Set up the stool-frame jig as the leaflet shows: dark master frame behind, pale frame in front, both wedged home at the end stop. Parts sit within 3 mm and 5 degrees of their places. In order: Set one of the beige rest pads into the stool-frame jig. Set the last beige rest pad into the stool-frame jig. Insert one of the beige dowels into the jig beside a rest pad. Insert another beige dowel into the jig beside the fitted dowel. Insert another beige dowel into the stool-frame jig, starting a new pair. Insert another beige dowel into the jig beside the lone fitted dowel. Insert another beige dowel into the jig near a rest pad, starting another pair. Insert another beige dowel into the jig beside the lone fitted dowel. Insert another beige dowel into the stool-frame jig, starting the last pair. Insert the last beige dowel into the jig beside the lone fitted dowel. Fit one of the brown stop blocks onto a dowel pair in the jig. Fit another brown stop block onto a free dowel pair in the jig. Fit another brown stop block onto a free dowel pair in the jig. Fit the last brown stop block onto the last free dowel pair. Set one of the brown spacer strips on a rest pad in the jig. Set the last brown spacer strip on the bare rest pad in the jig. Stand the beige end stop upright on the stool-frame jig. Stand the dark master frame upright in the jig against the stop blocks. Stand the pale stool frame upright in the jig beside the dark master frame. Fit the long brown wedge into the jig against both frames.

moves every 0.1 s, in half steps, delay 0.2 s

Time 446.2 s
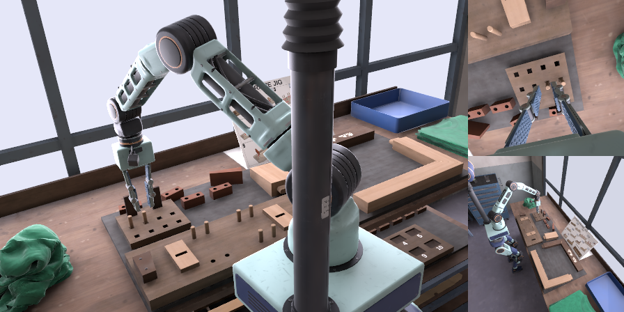C525 R425655513500600500413500451028e478538460

hold
hold
hold
hold
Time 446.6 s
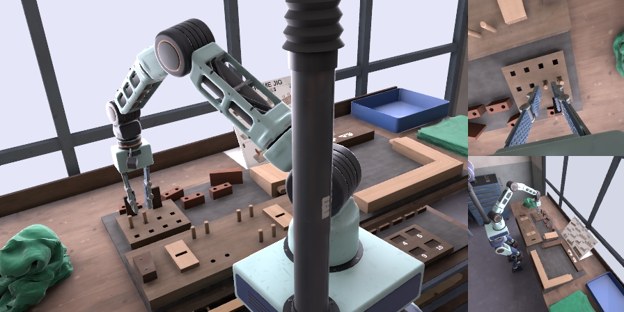C525 R424656514499600500413499451028e477540461

hold
R502516501
R502534501
R502540501
R500532500
R501520498
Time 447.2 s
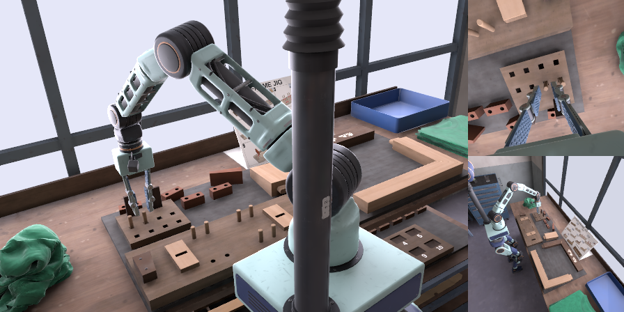C525 R424660514499600500413499451028e476542462

hold
hold
R499498502500500500472
hold
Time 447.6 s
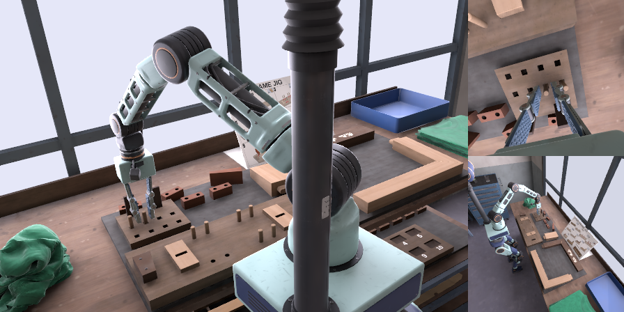C525 R424665514499600500413499451028e475544463

R500500500
hold
hold
hold
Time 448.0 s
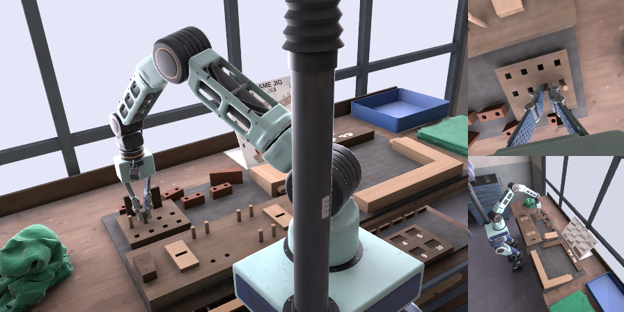C525 R424665514499600500413499451012e475544463

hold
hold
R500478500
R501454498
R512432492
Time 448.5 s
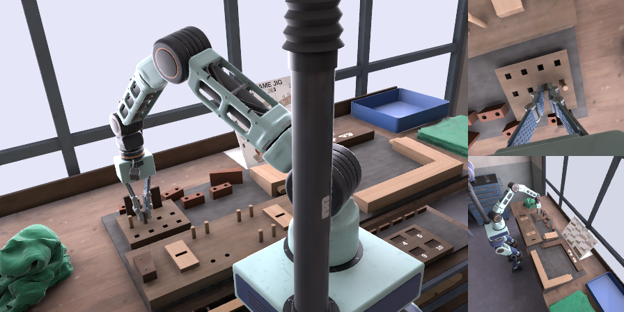C525 R424664514499600500413499451011e475544463

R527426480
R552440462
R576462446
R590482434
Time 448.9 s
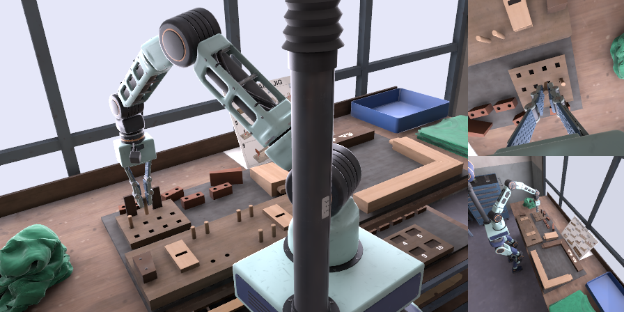C525 R428650511498600501413499451012e480535458

R597494430
R598498428
R601498425
R599498426500500497500
